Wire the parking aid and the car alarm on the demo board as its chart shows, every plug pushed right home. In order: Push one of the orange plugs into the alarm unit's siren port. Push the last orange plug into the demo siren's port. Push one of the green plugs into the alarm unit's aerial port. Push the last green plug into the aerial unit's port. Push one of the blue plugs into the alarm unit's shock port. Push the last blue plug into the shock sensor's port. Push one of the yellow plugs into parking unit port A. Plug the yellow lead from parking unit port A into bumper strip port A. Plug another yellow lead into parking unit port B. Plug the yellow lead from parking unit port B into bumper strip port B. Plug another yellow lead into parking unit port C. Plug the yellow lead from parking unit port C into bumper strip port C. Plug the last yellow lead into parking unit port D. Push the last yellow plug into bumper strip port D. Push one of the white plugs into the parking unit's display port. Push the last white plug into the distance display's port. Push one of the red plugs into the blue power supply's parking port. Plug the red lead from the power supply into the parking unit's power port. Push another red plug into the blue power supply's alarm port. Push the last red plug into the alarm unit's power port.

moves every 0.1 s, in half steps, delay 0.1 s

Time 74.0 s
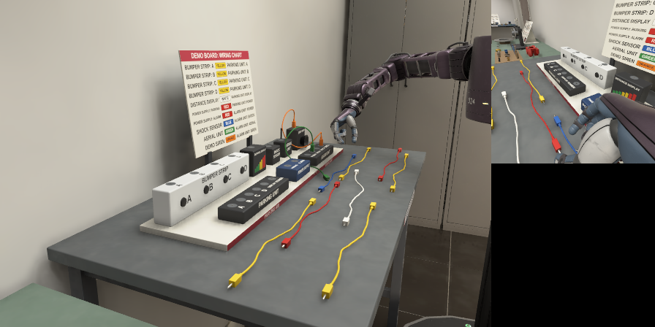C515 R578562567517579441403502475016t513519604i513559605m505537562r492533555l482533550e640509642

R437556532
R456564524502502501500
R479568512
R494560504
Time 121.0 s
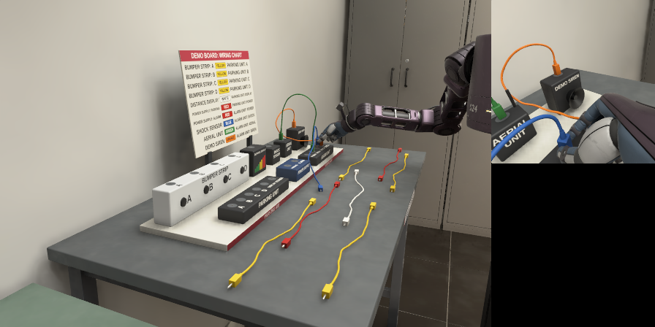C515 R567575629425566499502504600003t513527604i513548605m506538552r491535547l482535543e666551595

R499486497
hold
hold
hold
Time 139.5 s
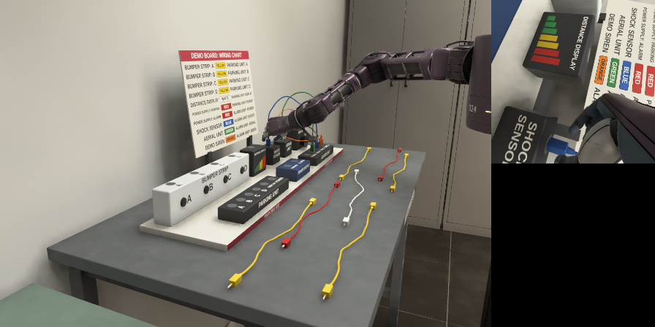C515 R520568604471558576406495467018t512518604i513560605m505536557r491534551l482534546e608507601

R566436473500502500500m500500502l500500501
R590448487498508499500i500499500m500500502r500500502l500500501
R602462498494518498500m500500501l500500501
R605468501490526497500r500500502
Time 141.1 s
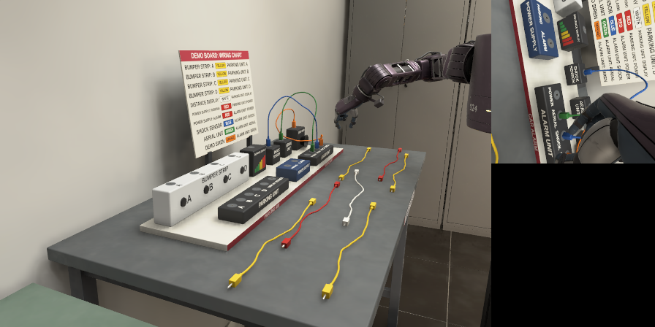C515 R584556602512587548401510507016t513519605i513559605m505536562r491534555l482533550e660509612

R542512526500522494500e527484496
R537510529505520497500e520478496
R536510533509520499500e520478496
R538510533511522499500e521480494
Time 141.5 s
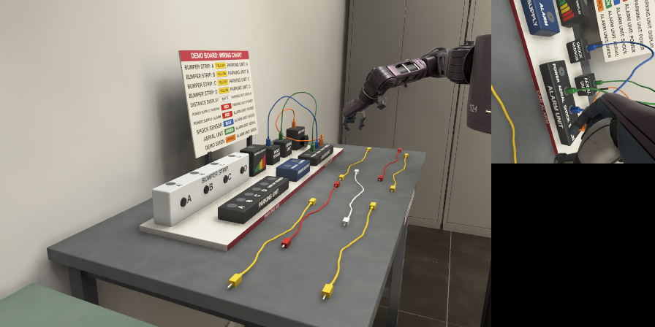C515 R594559608523586545404514524016t513519605i513559605m505536562r491534555l482533550e665505611

R542512539513524500500e518472495
R544512540514522502500e519466494
R529508526511514504500e512474496
hold
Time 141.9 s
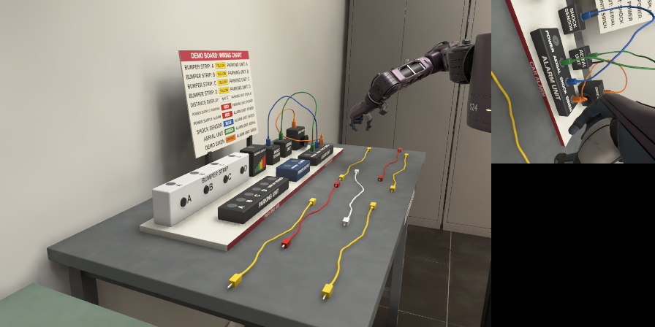C515 R602561615530583548408511539016t513519605i513559605m505536562r491534555l482533550e670499610

hold
hold
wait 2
R497500497
hold
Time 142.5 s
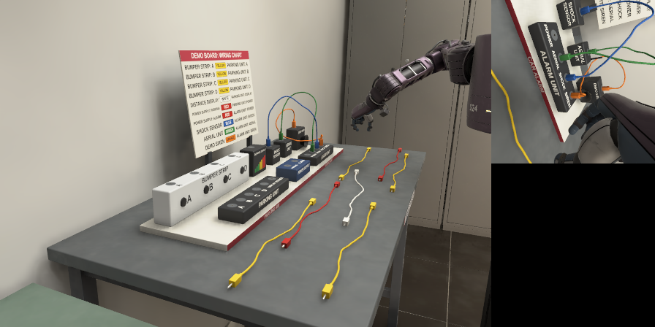C515 R603562617530582549409509541016t513519605i513559605m505536562r491534555l482533550e670498610

hold
hold
B501502500
B504507500
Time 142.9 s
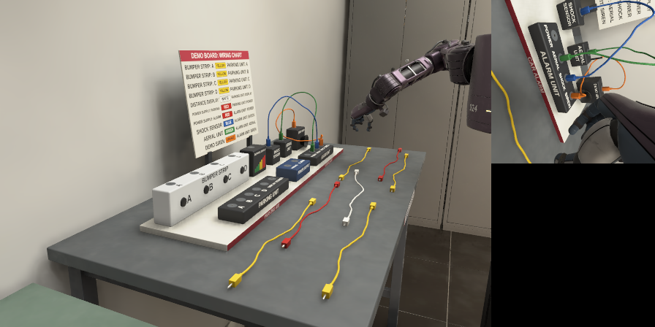C515 R603562617530582549409509541016t513519605i513559605m505536562r491534555l482533550e670498610

B508514500
B513521500
B517528500
B520535500
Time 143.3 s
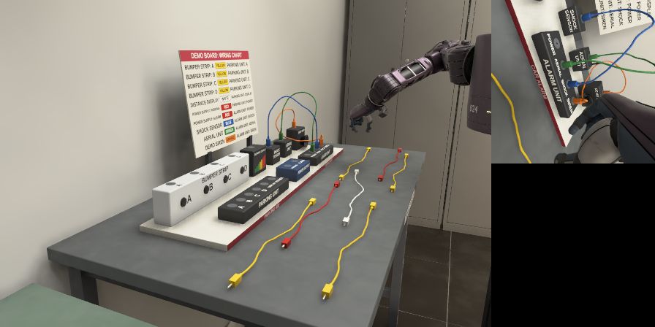C515 R600562611530582549409509541016t513519605i513559605m505536562r491534555l482533550e667498604

B524542500
B527546500
B529550500
B531555500
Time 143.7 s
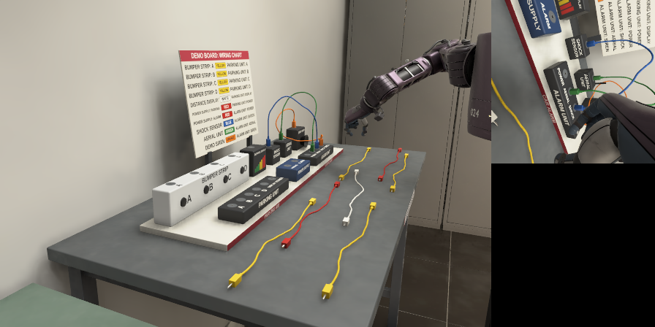C515 R591562592530582549409509541016t513519605i513559605m505536562r491534555l482533550e658498586

B533558500
B534559500
B535559500
B535560500
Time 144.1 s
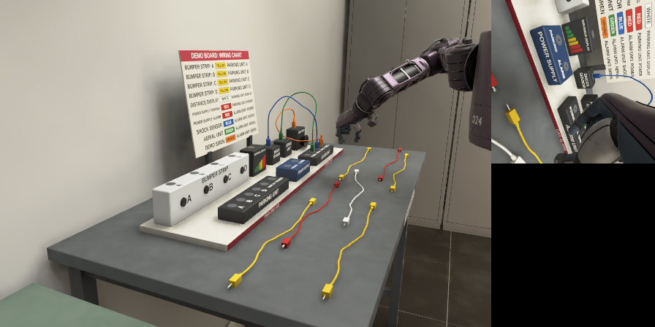C515 R580562570530582549409509541016t513519605i513559605m505536562r491534555l482533550e645498560

B534559501
B533557501
B531554500
B529551500
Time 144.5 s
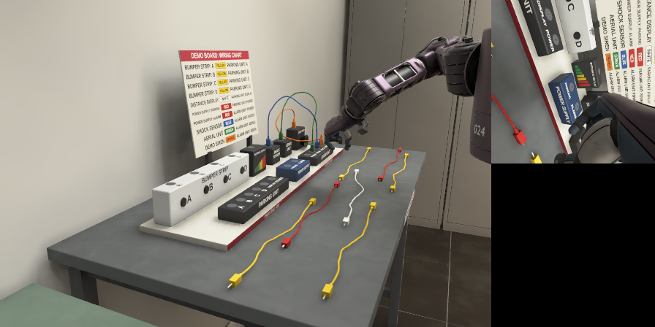C515 R565562539530582549409509540016t513519605i513559605m505536562r491534555l482533550e632498533

B527546500
B524541500
B520535500
B517528500
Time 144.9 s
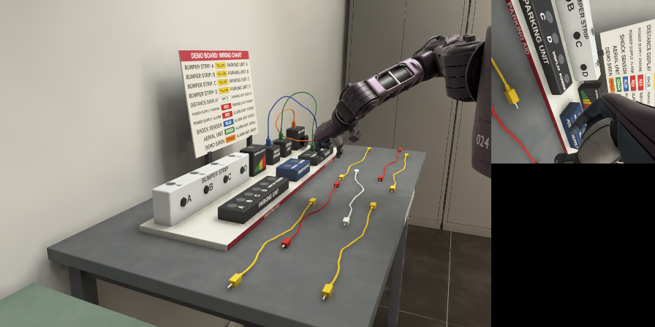C515 R555562518530582549409509541016t513519605i513559605m505536562r491534555l482533550e622498511

B513521500
B508514500
B504507500
hold
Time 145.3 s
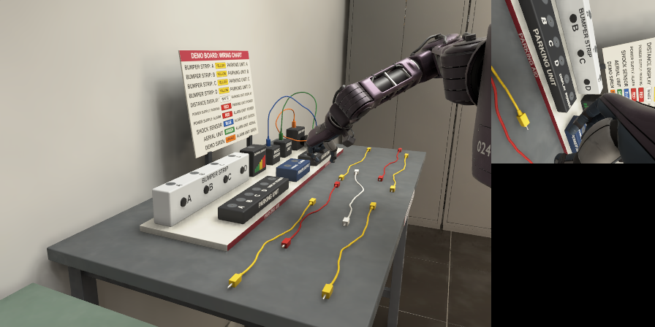C515 R549562508530582549409509541016t513519605i513559605m505536562r491534555l482533550e616498501

hold
hold
hold
R484514505510502501500e466496508
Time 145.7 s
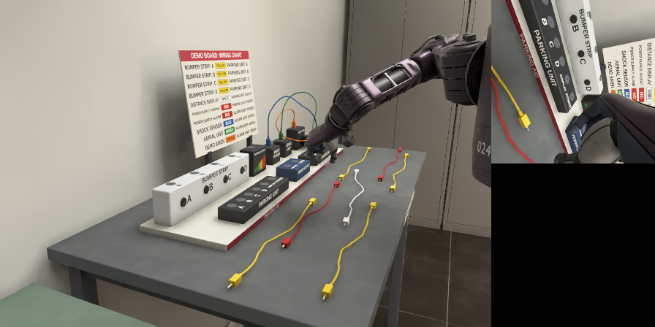C515 R550562508530582549409509541016t513519605i513559605m505536562r491534555l482533550e616498501

R472536516520504502500e434504514
R466556520518504502500
R471566518510504501500
R486564512504502501500
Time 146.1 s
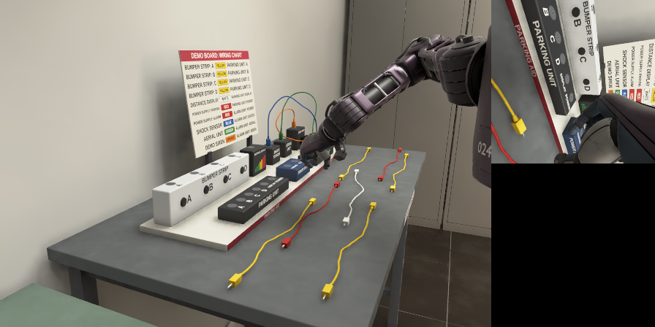C515 R545568511530577556410504543016t513519605i513559605m505536562r491534555l482533550e606499503

R498558506
R503546505
R503536505
R501520503
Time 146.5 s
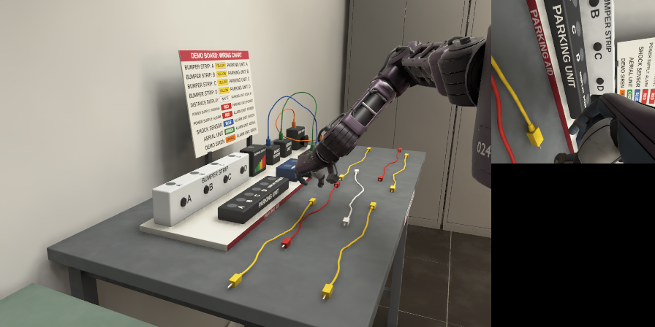C515 R543580513530576557410503544016t513519605i513559605m505536562r491534555l482533550e598503504

hold
hold
hold
hold
R498518493
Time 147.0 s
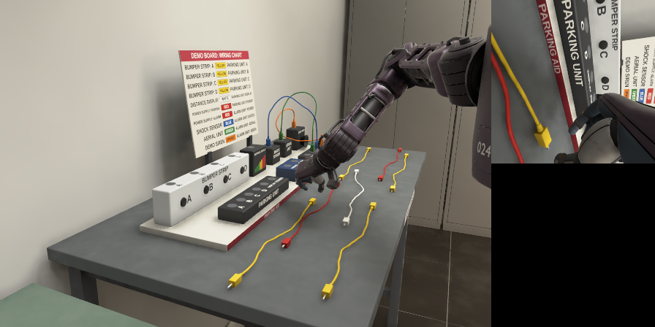C515 R544583514530577557410503544016t513519605i513559605m505536562r491534555l482533550e596504504

R495536490500502500500
R494540492
R497530495
R501516498
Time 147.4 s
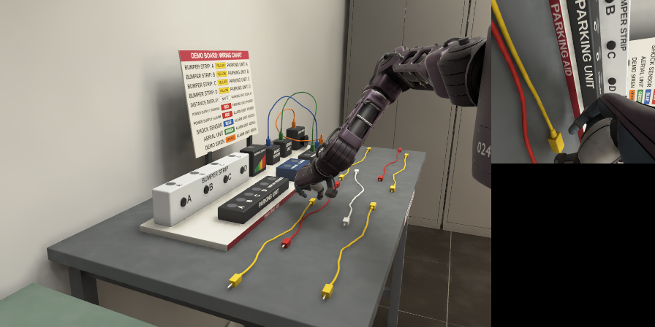C515 R543588513531577557411503545016t513519605i513559605m505536562r491534555l482533550e591506504

hold
R501500498
hold
hold
Rt500506500i500495500
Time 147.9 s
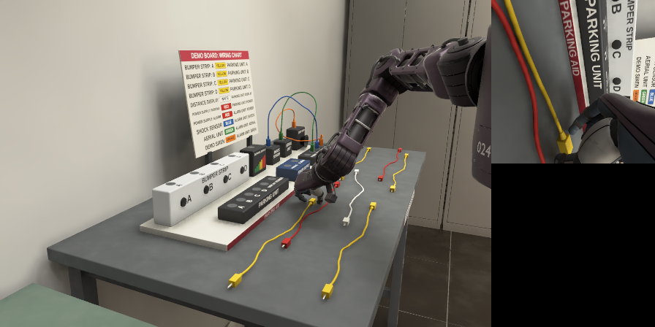C515 R543591512531577557411503545016t513519605i513559605m505536562r491534555l482533550e590507504

R499500497
Rt500506500i500495500
Rt500506500i500495500
R501500498t500506500i500495500
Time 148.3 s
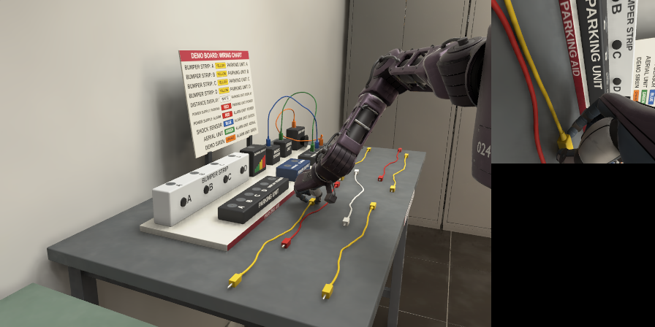C515 R543591512531577556411503545007t513526605i513554605m505536562r491534555l482533550e590507503

Rt500506500i501495500
Rt500502499i500498499
Rt501506498i501494498m500500499l501500499
Rt501511496i502489496m500500497r500500497l501500498
Rt501513495i502488496
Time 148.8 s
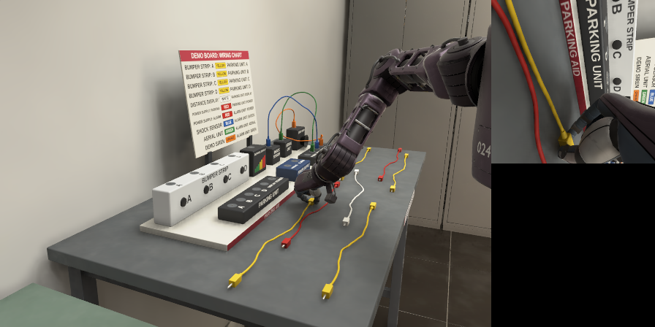C515 R543592512531577557411503545002t513529605i513551605m505536562r491534555l482533550e590507503

Rm500500497l501500498
R499488497t501512496i502488496m500500497r500500498l501500498
R499468496r500500498
R499442496495500503500m500500497r500500498l500500498
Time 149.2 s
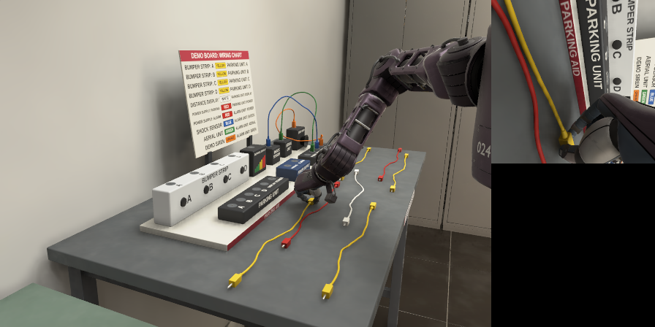C515 R543591512531577556411503545001t513530604i513551605m506537558r491534552l483533547e590507504

R499420496485500508500
R495410484475500513500m500500497r500500498l500500498e584468494
R486412460472500516500e572482492
R477424436470500515500e542494493
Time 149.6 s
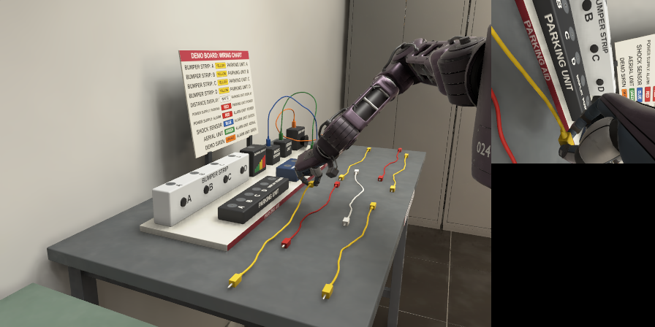C515 R543579512528581551411503545001t512530604i514551605m506537556r492534550l482533546e603501503

R469440420470500515500t502511496m500501499r500501498l500501499
R470458423471500512500
R474472437473500504500
R479480449475500500500
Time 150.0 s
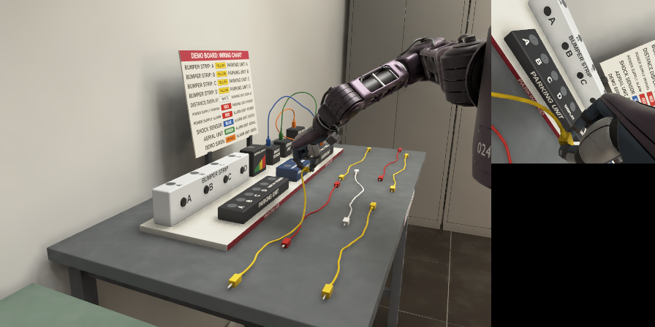C515 R537564496517594530410503544001t513530604i514551605m506537553r492535548l482533544e608500503

R481484454475502498500
R476480444473502500500
R470474425466500500500
R466470411462498500500
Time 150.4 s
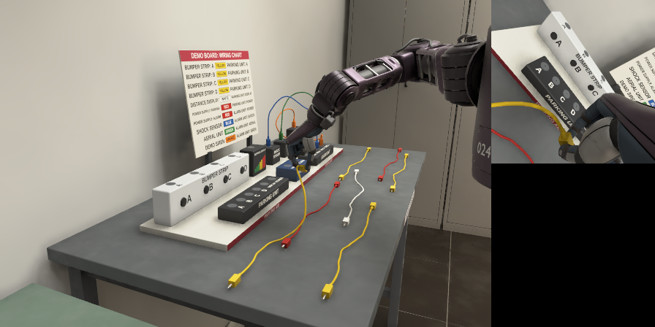C515 R533560485517598512411511543001t513530604i514551605m506538553r492535548l482534544e604501503

R464470410463500503500
R469472416468500502500
R471476427474500502500
R479482447481500500500
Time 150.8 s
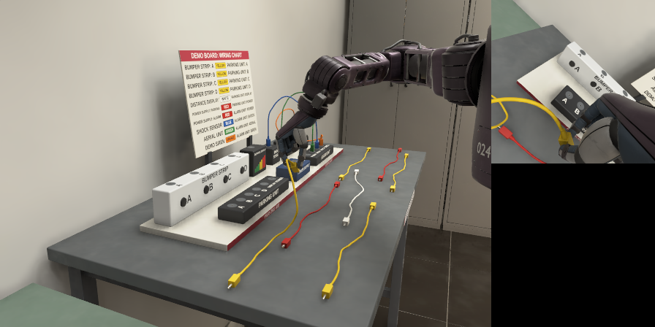C515 R526554466516598487410520539001t513530604i514551605m506538553r492535548l482534544e594503504

hold
R498498493497500501500
hold
hold
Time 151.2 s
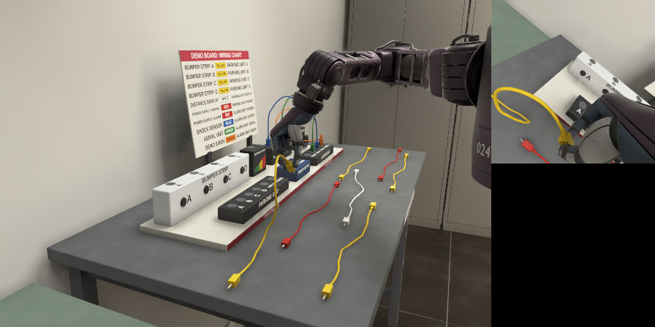C515 R523552459516596479410523537001t513530604i514551605m506538553r492535548l482534544e590503504

hold
hold
B498496500
R501498498 B492486500
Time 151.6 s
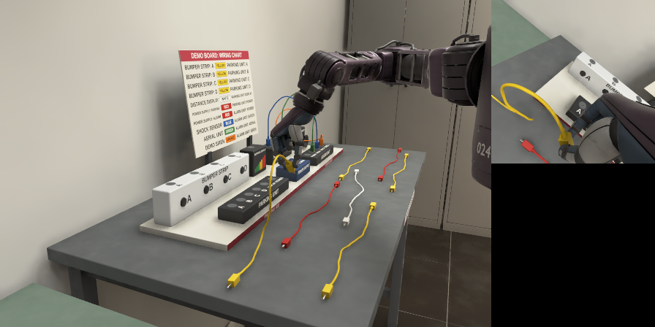C515 R523552460516596479410523537001t513530604i514551605m506538553r492535548l482534544e590503504

B485473500
B479462500
Rt503511497m500500499r500501499l500501499 B476457500
B476459500
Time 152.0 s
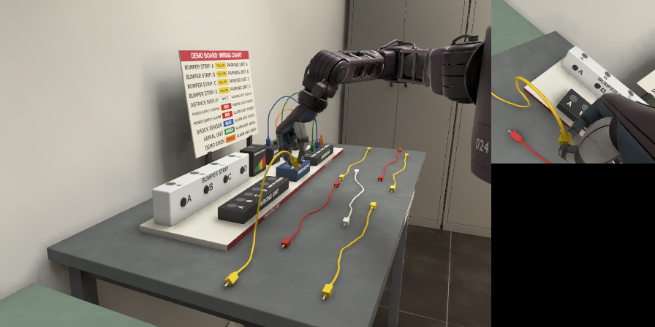C515 R528551470516597479410523537001t513530604i514551605m506538553r492535548l482534544e596503514

B481468500
B489480500
hold
hold
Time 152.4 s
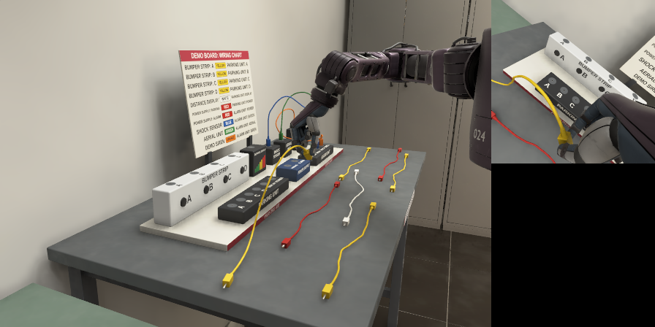C515 R536551486515596479410523537002t515530605i514550605m506538552r492536547l482535543e602503529

hold
hold
Rt500512496
hold
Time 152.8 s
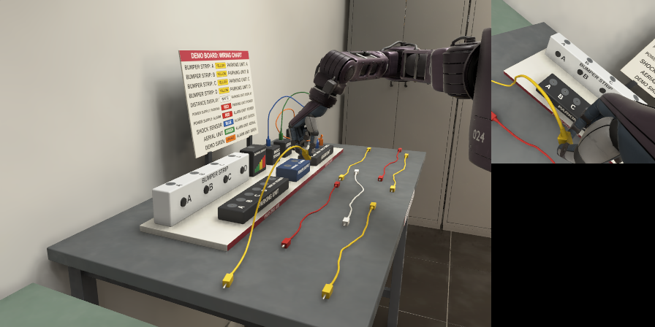C515 R535551485516597479410523537002t515530605i514550605m506538552r492536547l482535543e602503529

hold
hold
hold
R486502498499502508500
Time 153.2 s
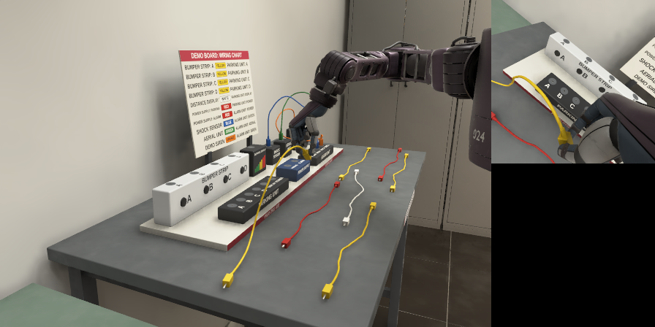C515 R535552485516596479410523537002t514530605i514551605m506538552r492536547l482535543e602503529

R473502498496506518500
R468504496495508522500
R468504494495506522500
R466504495493506521500
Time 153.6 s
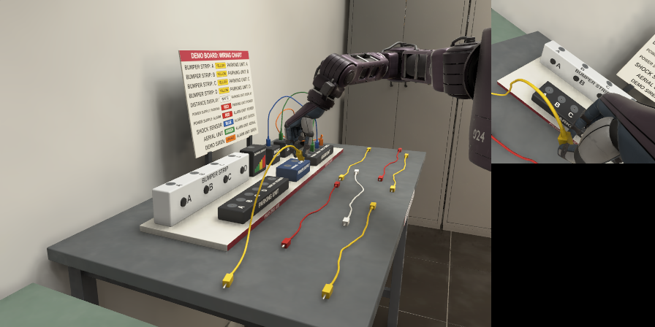C515 R531552485506597477409515540002t514530605i514551605m506538552r492536547l482535543e602503529

R463504496491506520500
R461506496489506520500
R459506495487504519500
R447506495481504519500
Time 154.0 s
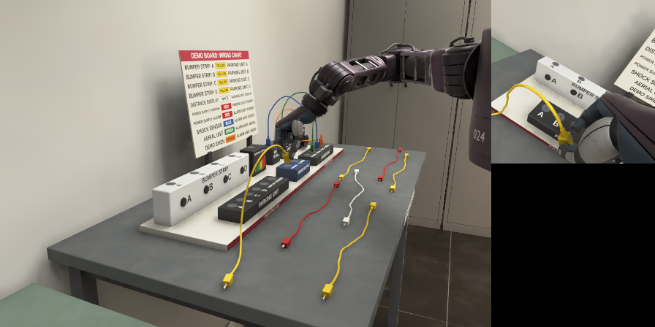C515 R523553484491595471410505543002t514530605i514551605m506538552r492536547l482535543e601504529

R432510497474502517500
R422512495469500517500
R422514495467500519500
R422518495467502519500
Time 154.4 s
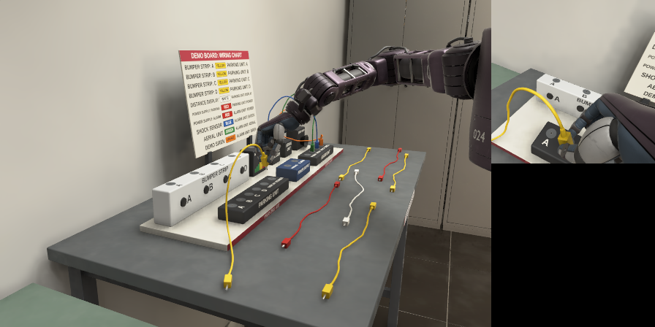C515 R509555483480587456410501543001t514530605i514551605m506538552r492536547l482535543e596505529

R426524495467502519500
R434536495467502519500
R446548497469502517500
R467550498480500510500
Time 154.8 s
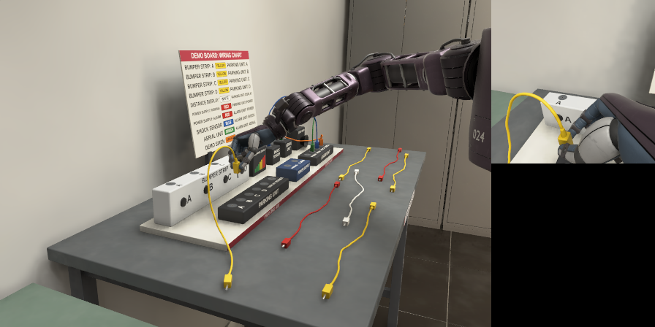C515 R494560482469571437410500544001t514530605i514551605m506538552r492536547l482535543e587509526

R486544498490500505500
R494526498
hold
hold
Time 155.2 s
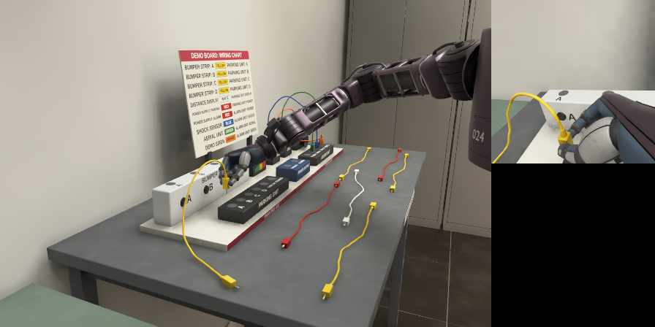C515 R489568481466563430410500544001t514530605i514551605m506538552r492536547l482535543e582515524

hold
hold
hold
R503498499
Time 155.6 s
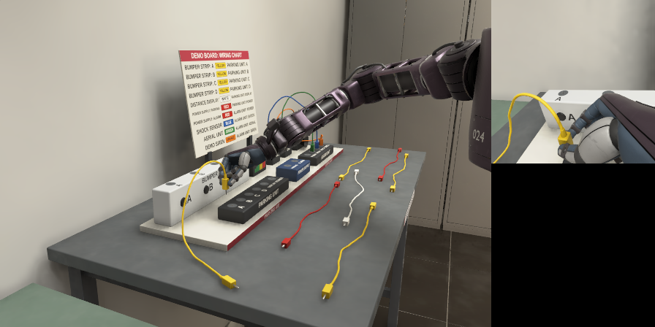C515 R489568481466563430410500544001t514530605i514551605m506538552r492536547l482535543e582516524

hold
hold
R503500499
hold
hold
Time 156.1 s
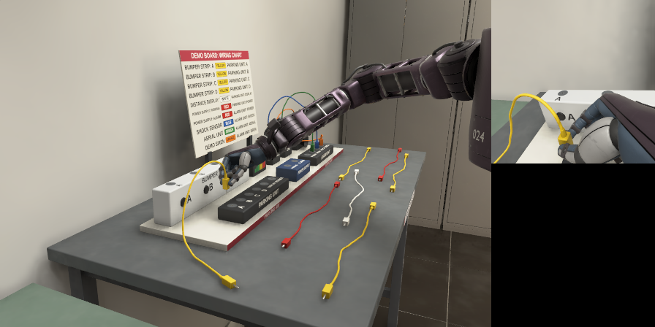C515 R489568482466563430410500544001t514530605i514551605m506538552r492536547l482535543e582515524

hold
Rt500511496i502487495
R503502497
R508504496
R510506495
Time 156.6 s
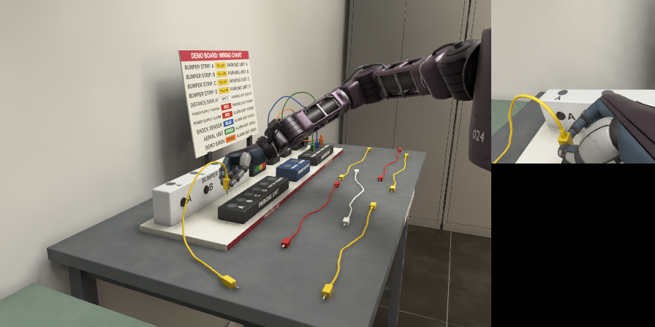C515 R489569481466563430410500544002t513529605i514550605m506538552r492536547l482535543e582516524

R510506495
R510508495
R509508497
R508506496
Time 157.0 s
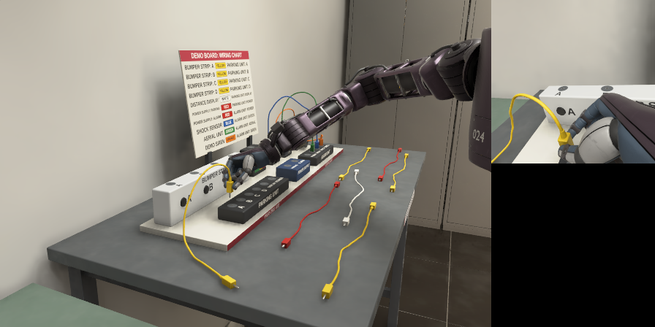C515 R491570481466563430410500544002t513529604i514550605m506538552r492536547l482535543e584517525

R508506496499500502500
R506508496
R503512497
R501512498
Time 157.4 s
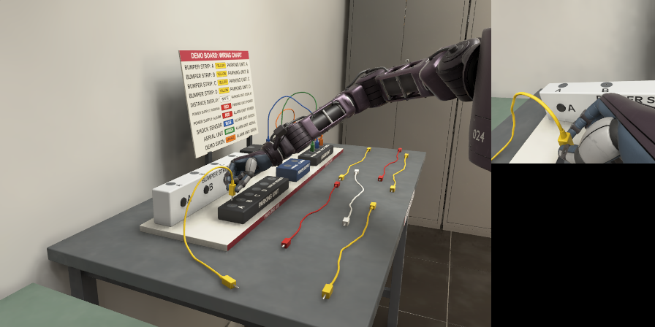C515 R493572481465562430410499544002t513529604i514550605m506538552r492536547l482535543e585518525

R501512498t502512496i501489496
R501508498
R501508498
R501506498
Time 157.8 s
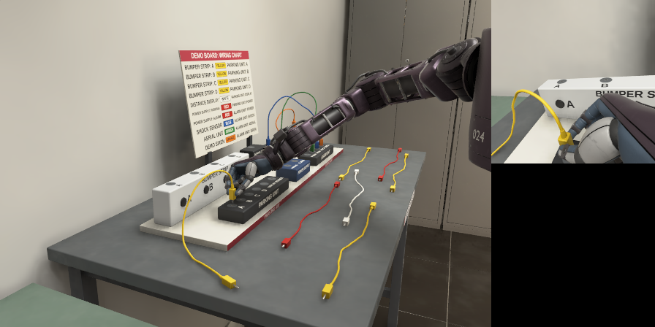C515 R493574481465562430410499544002t513529605i513550605m506538552r492536547l482535543e585520524

R501508498
hold
hold
hold
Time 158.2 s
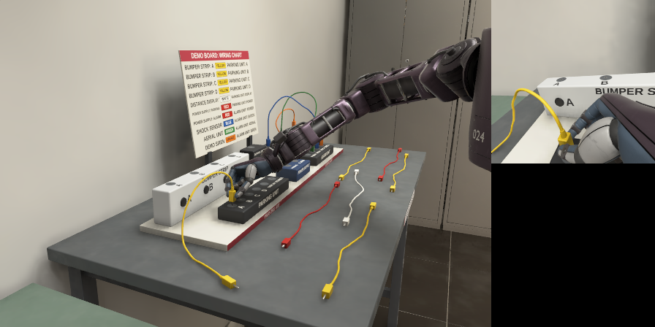C515 R492576481465562430410499544002t513529605i513550605m506538552r492536547l482535543e585521524

Rt502520492i504481492m500500501r500500501l500500501
R501500496t504530485i506472485
R501502496t504532483i507470483
R501504496r500501499
R503506497l500500499
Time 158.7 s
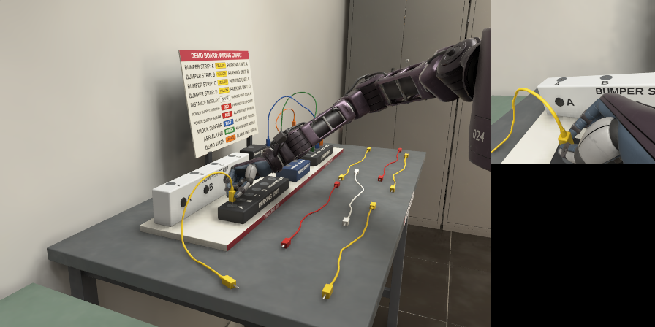C515 R492576480465562430410499544000t514531604i513550605m506538553r492536548l481535544e585521524

R504508495
R502512494i507469482
R501514496
R503516497
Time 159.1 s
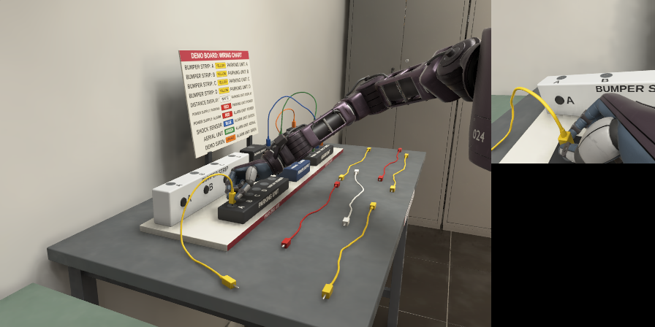C515 R493577480465562430410499544000t514531604i513550605m506538553r492536547l481535543e585523524

R501518496
R502520494
R502520494t502530484m500500499
R502516494
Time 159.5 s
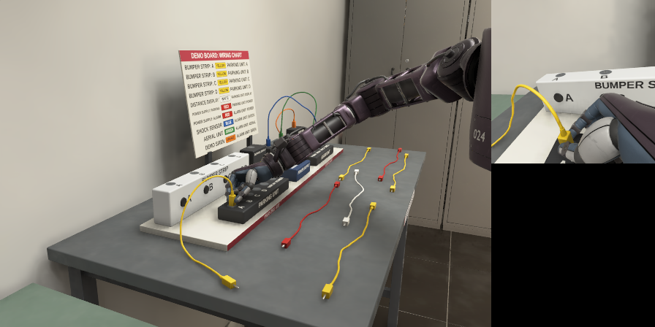C515 R493579480465562430410498544000t514531604i513550605m506538553r492536547l481535543e585524523

hold
hold
R501504496501500498500t501516494i503483493
R499496497500500500500t499500500i500499500
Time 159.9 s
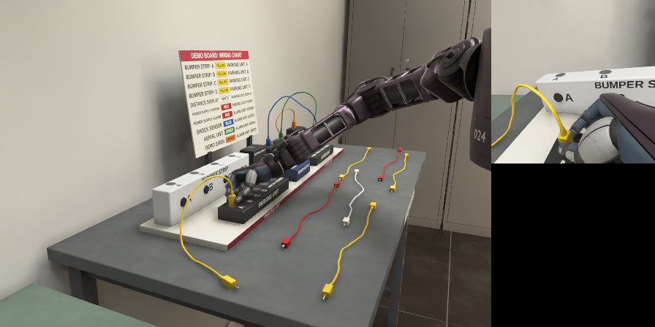C515 R493579480464562430410498544000t514531604i513550605m506538552r492536547l481535543e585525523

R496496499t500498500i500502500
Rt501497500i500504500
R498498499t500491500i499509500m500500502r500500501l500500501
R499496502t499490499i499507500m500499505r500497503l501499504
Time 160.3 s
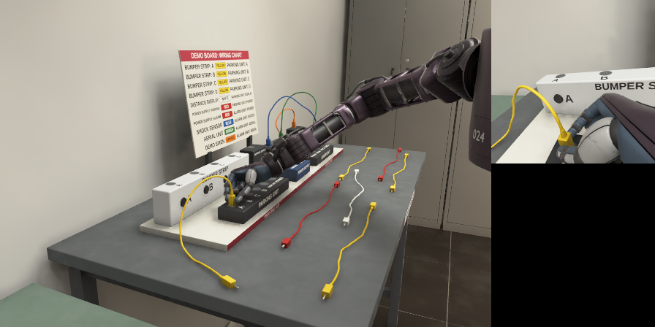C515 R492578481464562430410498544006t514527604i513554605m506538552r492536547l481535543e585524523

R504484512t499493500i500503500r500499504l501499503
R512468521t499498500m500500505r500498504l501498503
R512458521503496499500m500500505r500499505l501498503
R511456516506494500500
